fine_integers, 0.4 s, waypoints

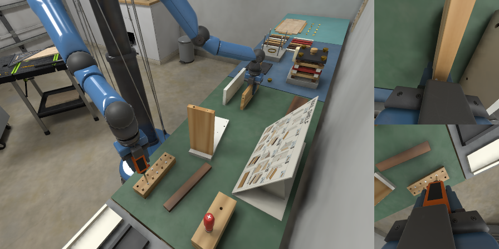R 637 -50 994, 0 0 -100, 28 -96 0, 46. L 284 666 849, 0 1 -100, -82 -57 -1, 22. Base. Camera 1080 3 1557, -68 21 -70, 35 93 -7
63688,-4996,99433,31076,4517,27,4609,28367,66621,84914,-27790,14479,65,2215,0,0,0

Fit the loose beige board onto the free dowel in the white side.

63752,-5070,103282,31082,4519,-7,3674,30927,64048,89217,-26168,14911,2235,0,13,4,0
